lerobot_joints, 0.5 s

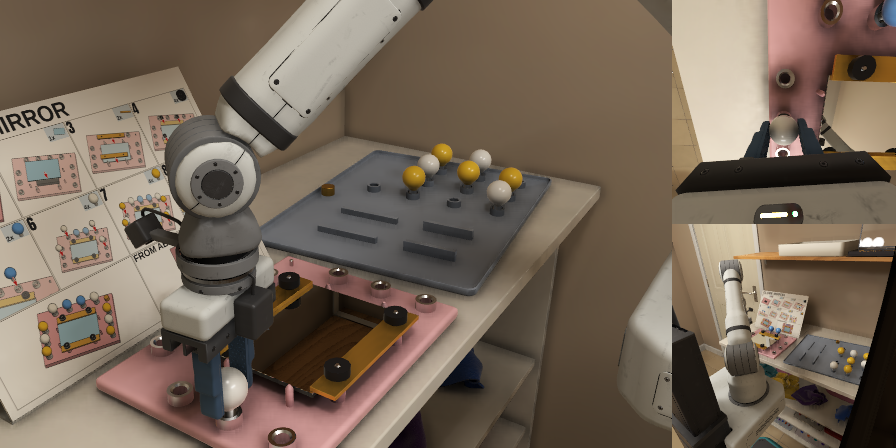R joints -50 45 89 -2 45 42, 455 455 57, 2 -1 -100, 16 -99 2, 38. Torso joints 510. Base. Camera 59 841 475, 52 -74 -41, -82 -58 0
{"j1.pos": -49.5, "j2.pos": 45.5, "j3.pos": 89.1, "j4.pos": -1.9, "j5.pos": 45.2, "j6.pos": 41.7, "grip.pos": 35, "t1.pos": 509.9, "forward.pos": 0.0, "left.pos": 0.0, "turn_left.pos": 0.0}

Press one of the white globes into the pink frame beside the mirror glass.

{"j1.pos": -49.5, "j2.pos": 46.4, "j3.pos": 89.1, "j4.pos": -2.1, "j5.pos": 44.4, "j6.pos": 41.9, "grip.pos": 1, "t1.pos": 509.5, "forward.pos": 0.0, "left.pos": 0.1, "turn_left.pos": 0.0}
